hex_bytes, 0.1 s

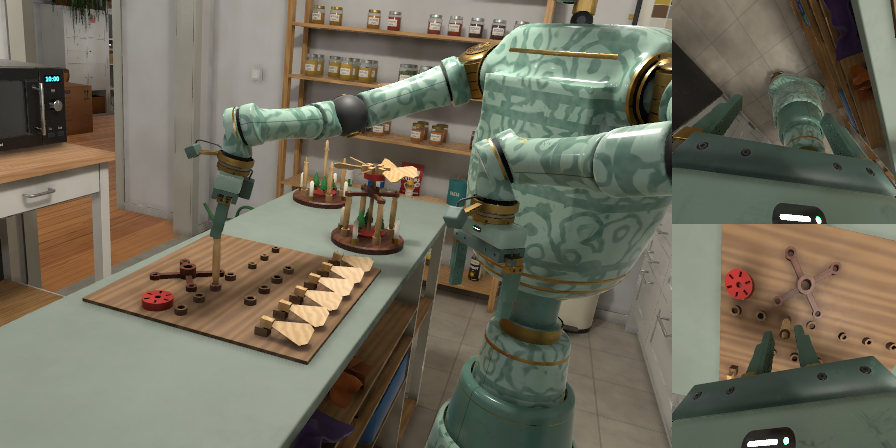R -199 365 1045, -21 98 -1, -8 0 100, 29. L 255 344 796, 1 100 0, -40 0 92, 110. Base. Camera 504, 3 30 95, 100 -10 0

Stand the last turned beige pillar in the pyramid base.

7ED806868800800800BC0800800800800800800000800800800
